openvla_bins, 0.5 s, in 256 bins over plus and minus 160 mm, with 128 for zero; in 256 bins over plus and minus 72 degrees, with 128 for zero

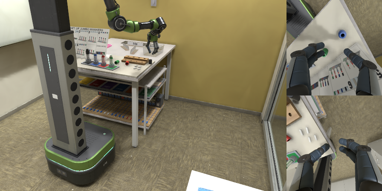R 69 -347 1805, -2 90 45, 75 31 -59, 24, tips 0 -21 145, 12 20 147, -12 20 147. L -726 -435 2084, 1 92 40, -42 -36 83, 49, tips 0 34 145, 12 -33 146, -12 -33 146. Base. Camera 1437, 2 -89 -45

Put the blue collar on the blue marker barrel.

128 128 128 128 128 128 48 128 128 128 128 128 128 128 128 128 112 148 145 131 120 126 100 128 128 128 128 128 128 128 128 128 128 128 128
